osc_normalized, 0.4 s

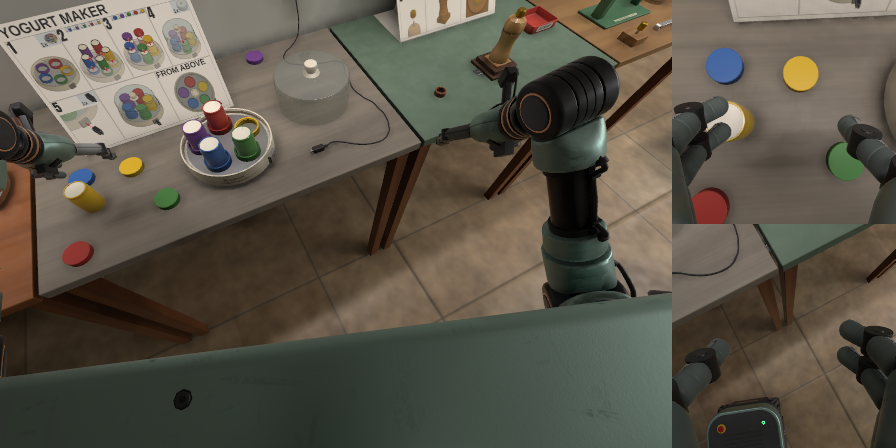R 491 -309 207, 54 -6 -84, -11 -99 0, 86, tips 0 -52 146, 12 51 147, -12 51 147. L 587 474 139, 50 12 -85, 25 -97 1, 86, tips 0 52 145, 12 -51 146, -12 -51 146. Base. Camera 117 -7 638, 46 -6 -88, -12 -99 0

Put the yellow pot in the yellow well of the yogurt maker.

[-0.001, 0.002, 0.001, 0.000, 0.000, 0.000, -0.37, 0.000, 0.000, 0.000, 0.000, 0.000, 0.000, 0.000, 0.000, 0.000, -0.075, 0.373, -0.166, -0.002, 0.031, 0.129, -0.36, 0.000, 0.000, 0.000, 0.000, 0.000, 0.000, 0.000, 0.000, 0.000, 0.000, 0.000, 0.000]
